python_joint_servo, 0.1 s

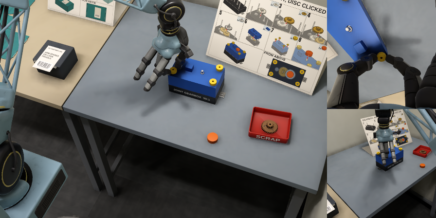R joints -9 42 -42 103 37 49 162, 681 -236 120, 0 0 -100, -85 52 0, 19, tips 0 -22 176, 30 126 156, 0 20 178, -30 126 155. Torso joints 485. Base. Camera -259 -683 1291, 52 28 -80, 39 -92 -6
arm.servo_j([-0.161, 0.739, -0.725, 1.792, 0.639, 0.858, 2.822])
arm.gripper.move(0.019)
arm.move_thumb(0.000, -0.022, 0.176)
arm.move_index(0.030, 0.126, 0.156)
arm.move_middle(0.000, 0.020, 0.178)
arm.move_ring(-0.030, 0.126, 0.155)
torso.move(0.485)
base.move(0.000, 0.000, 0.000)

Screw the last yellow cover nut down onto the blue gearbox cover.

arm.servo_j([-0.165, 0.740, -0.730, 1.794, 0.643, 0.859, 2.841])
arm.gripper.move(0.004)
arm.move_thumb(0.000, -0.014, 0.173)
arm.move_index(0.030, 0.127, 0.155)
arm.move_middle(0.000, 0.007, 0.173)
